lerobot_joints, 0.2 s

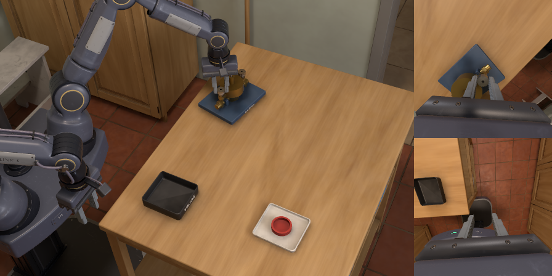R joints -22 10 4 108 -20 71 34, 364 -129 238, 0 0 -100, 0 -100 0, 40. L joints 46 25 9 87 -23 57 -87, 395 526 101, 0 0 -100, -86 -51 0, 26. Torso joints 509. Base. Camera 1070 -697 1408, -35 57 -74, 89 46 -6
{"right_j1.pos": -21.9, "right_j2.pos": 10.1, "right_j3.pos": 4.0, "right_j4.pos": 108.3, "right_j5.pos": -19.8, "right_j6.pos": 71.4, "right_j7.pos": 33.8, "right_grip.pos": 36, "left_j1.pos": 46.2, "left_j2.pos": 25.1, "left_j3.pos": 9.2, "left_j4.pos": 86.9, "left_j5.pos": -23.1, "left_j6.pos": 57.4, "left_j7.pos": -86.9, "left_grip.pos": 23, "t1.pos": 508.6, "forward.pos": 0.0, "left.pos": 0.0, "turn_left.pos": 0.0}

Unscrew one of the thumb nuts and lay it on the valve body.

{"right_j1.pos": -21.9, "right_j2.pos": 10.1, "right_j3.pos": 4.0, "right_j4.pos": 108.3, "right_j5.pos": -19.8, "right_j6.pos": 71.4, "right_j7.pos": 33.8, "right_grip.pos": 36, "left_j1.pos": 42.1, "left_j2.pos": 25.0, "left_j3.pos": 3.3, "left_j4.pos": 86.5, "left_j5.pos": -19.9, "left_j6.pos": 57.4, "left_j7.pos": -60.7, "left_grip.pos": 0, "t1.pos": 508.6, "forward.pos": -0.1, "left.pos": 0.0, "turn_left.pos": 0.0}
